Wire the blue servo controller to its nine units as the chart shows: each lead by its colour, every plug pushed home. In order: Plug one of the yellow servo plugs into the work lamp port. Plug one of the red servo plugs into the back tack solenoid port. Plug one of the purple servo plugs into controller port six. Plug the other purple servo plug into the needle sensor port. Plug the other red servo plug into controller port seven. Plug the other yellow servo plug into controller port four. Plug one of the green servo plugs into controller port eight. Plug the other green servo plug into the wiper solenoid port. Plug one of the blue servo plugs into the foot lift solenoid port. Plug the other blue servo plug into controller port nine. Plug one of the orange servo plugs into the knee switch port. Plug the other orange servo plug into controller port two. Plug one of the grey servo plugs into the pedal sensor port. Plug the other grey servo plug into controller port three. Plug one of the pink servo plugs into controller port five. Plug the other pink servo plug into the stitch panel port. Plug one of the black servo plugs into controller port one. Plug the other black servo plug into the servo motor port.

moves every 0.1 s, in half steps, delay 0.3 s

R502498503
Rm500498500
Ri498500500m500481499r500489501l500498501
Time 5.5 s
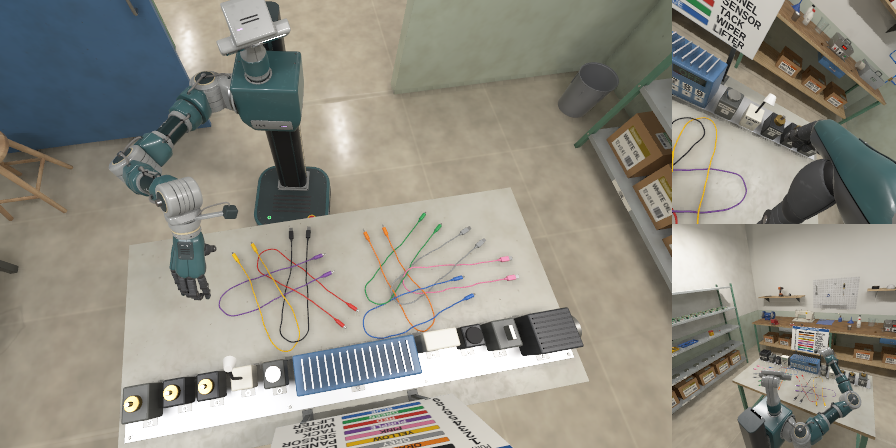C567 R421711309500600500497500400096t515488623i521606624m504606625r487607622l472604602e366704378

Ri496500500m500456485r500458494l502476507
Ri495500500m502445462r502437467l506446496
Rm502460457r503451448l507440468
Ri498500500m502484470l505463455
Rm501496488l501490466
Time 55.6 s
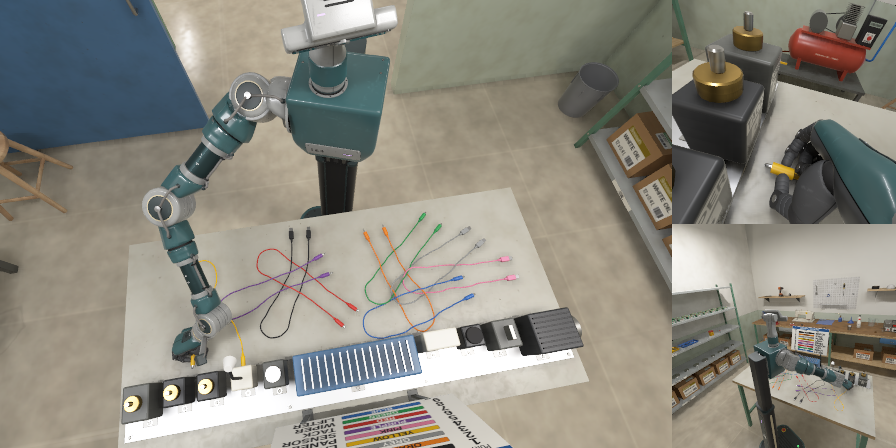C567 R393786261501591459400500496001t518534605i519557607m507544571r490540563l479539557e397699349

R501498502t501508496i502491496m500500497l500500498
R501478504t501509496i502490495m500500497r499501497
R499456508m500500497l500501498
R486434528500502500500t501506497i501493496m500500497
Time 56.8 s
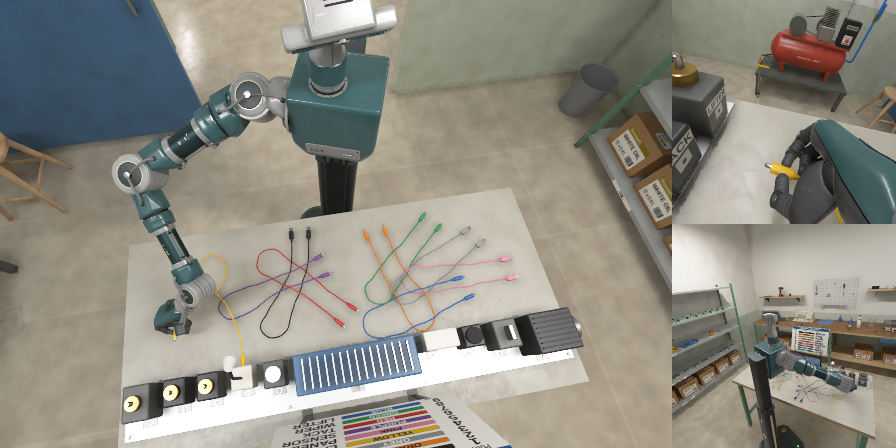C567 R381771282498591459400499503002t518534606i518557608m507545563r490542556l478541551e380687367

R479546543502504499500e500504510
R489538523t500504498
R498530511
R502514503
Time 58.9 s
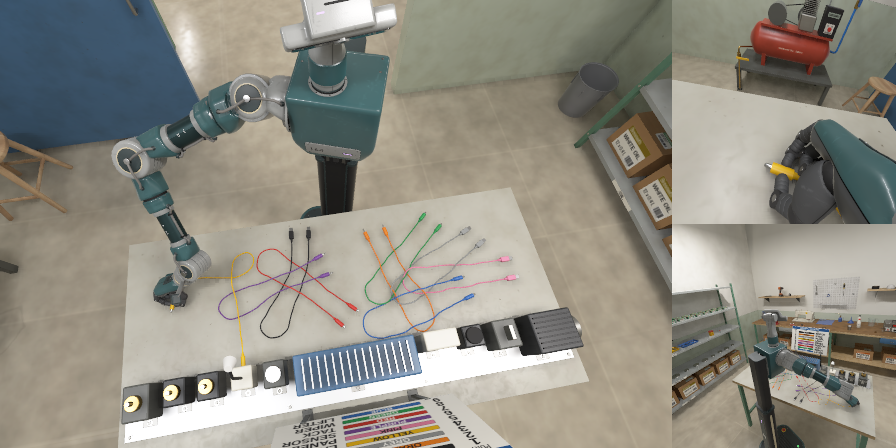C567 R371786302495591460400499509002t518534606i519557608m507545563r490543556l478542551e377688377

R503496500t500499500i500500501
R503492500i500501500
R501488502t500498500i500502499
R502478506t500498500i500502499
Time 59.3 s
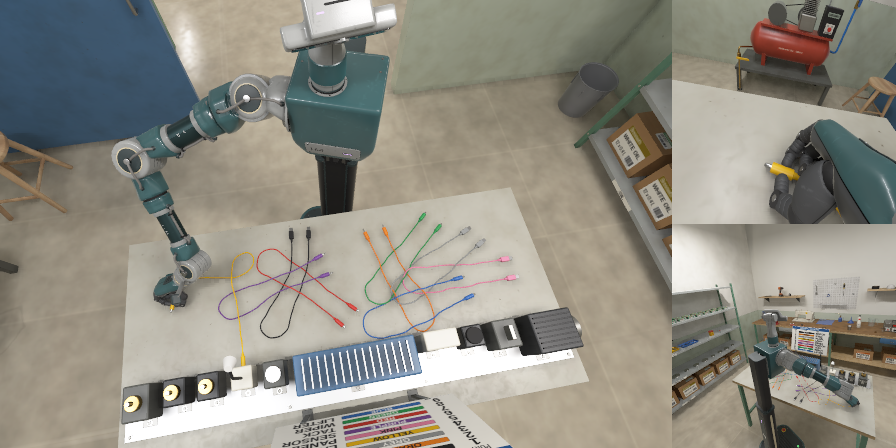C567 R371786302495591460400499509002t518534606i518557608m507545563r490543556l478542551e378688377

R504470509t500496501i500503499
R509474516t499494501i499508500m500499505r500500503l500499501
R510484520t499497500i499507500m500498507r500500504l501498505
R508494517m500498508r500499504l500499504
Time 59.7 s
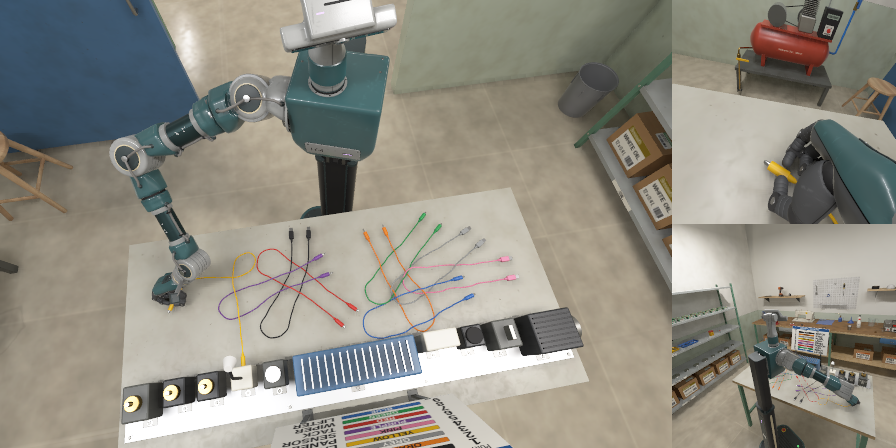C567 R371782302495591460400499509006t519531606i518559608m507545563r490543556l478542551e377687378

Rm500500506r500496505l501499506
Rr500497504
Rm500501502r500498503l501499504
Rr500500502l500500502
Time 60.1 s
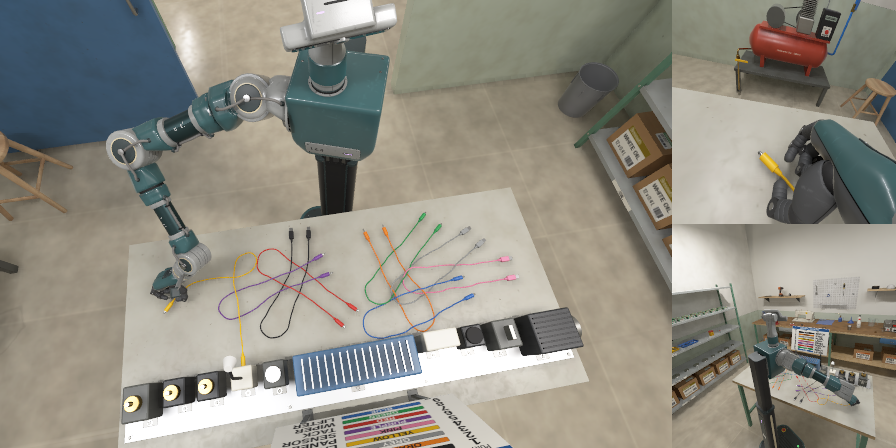C567 R372780305495591460400499509013t518527607i517567608m507543571r490542560l478540555e375685381

Rm499500501
Rr500501501
Rm500500501r500501501
hold
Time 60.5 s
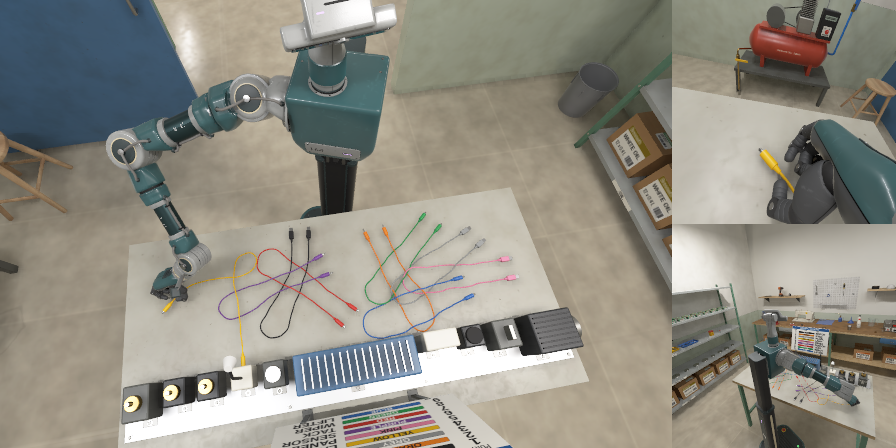C567 R372780305495591460400499509013t518527607i517567608m507544573r490540565l479539559e375685381

hold
R522486499500494500500
R545472497500486500500
R568458494500478500500
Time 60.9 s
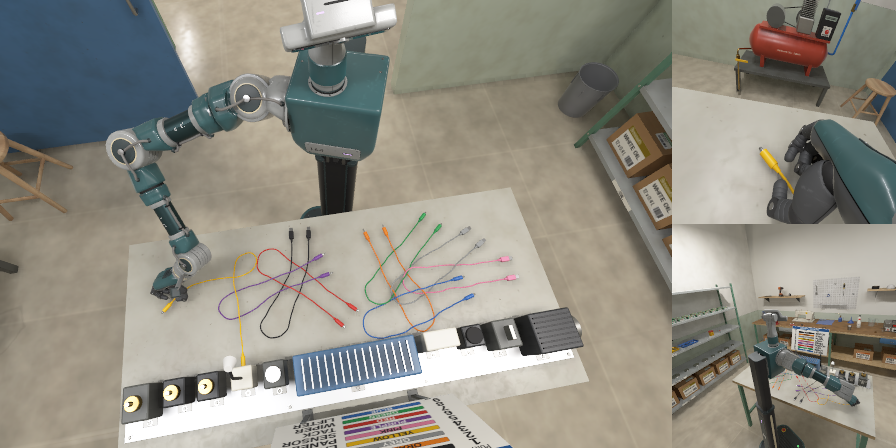C567 R372780305495591460400499509013t518527607i517567608m506544574r490540566l479539559e375685381

R587452493499470498500
R609450489499464498500e496486498
R622452487500460500500e499492488
R632464484500456500500e506506478
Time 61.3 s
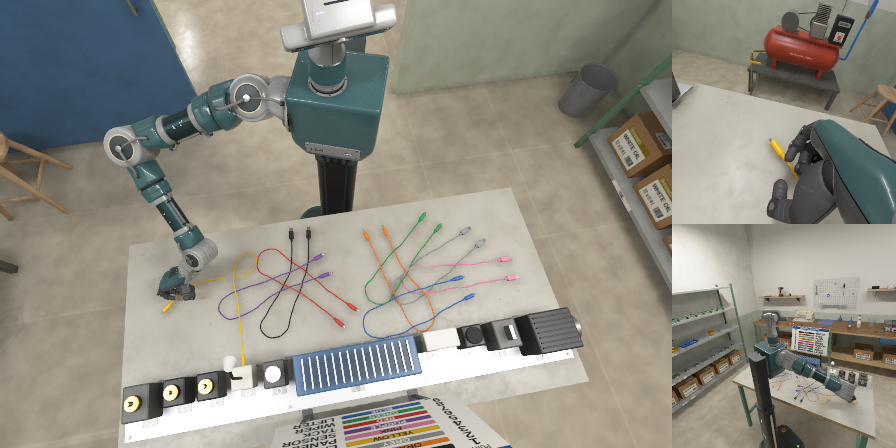C567 R382774304500591460400499498013t518527607i517567608m506544574r490540566l479539559e375683382

R635480484500454500500e511518472
R636492486500454500500e517524462
R636496486500456500500e523528453
R638500485499460498500e531536447
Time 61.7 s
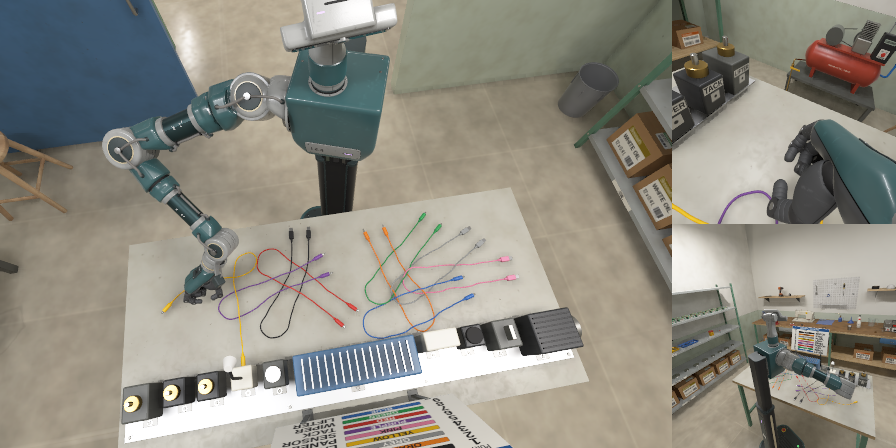C567 R408765301513591461405500469013t518527607i517567608m506544574r490540566l479539559e375683380

R638500485499464498500e536538441
R638500485500468500500e547542435
R638498485500472500500e556542431
R639502486502476499500e565542430
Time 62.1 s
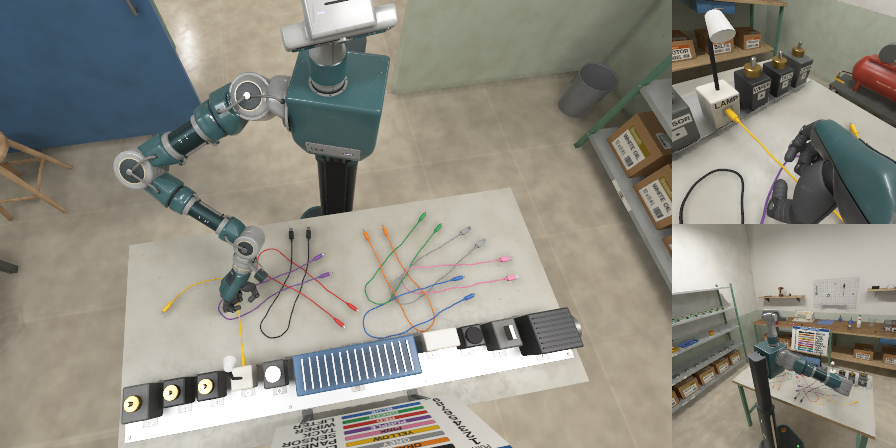C567 R437765298524591467419500442013t518527607i517567608m506544574r490540566l479539559e380689370

R636506486500480500500e575544430
R635516487500486500500e587548436
R630524488500490500500e594548442
R617530490e594546455
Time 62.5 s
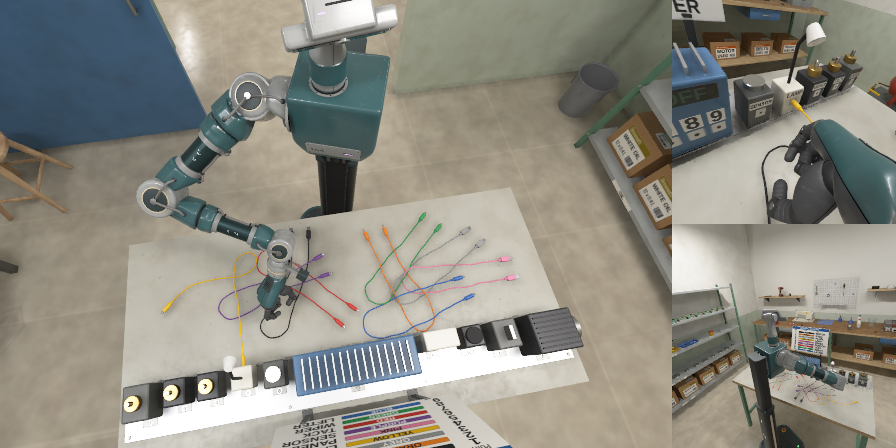C567 R465765295530591473432500427013t518527607i517567608m506544574r490540566l479539559e392698355

R600536490e588540467
R575540494e571534482
R554540495e553526491
R529536499
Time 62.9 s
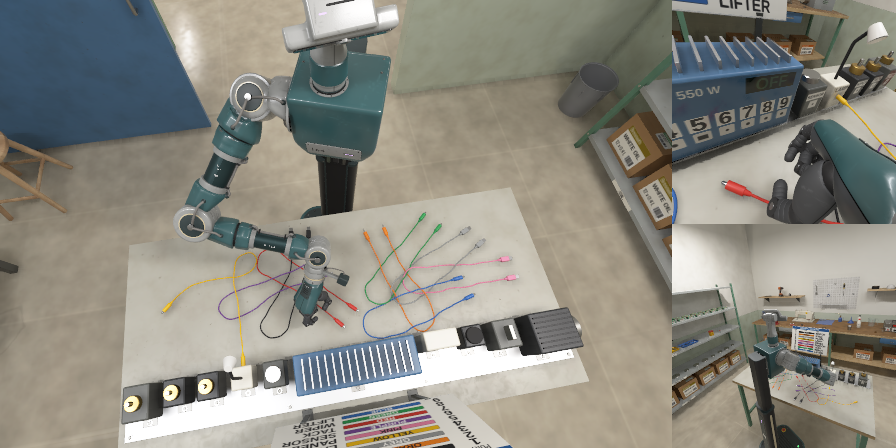C567 R491770292531591475436500423013t518527607i517567608m506544574r490540566l479539559e411708343

R513528500
R504516502
hold
hold
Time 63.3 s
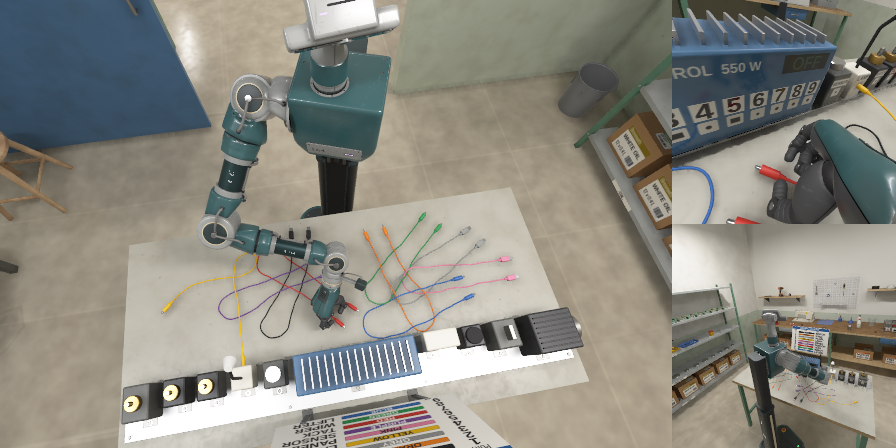C567 R500778291531591474436500423013t518527607i517567608m506544574r490540566l479539559e423714341

R504506495
R509512488
R512514486
R510512487
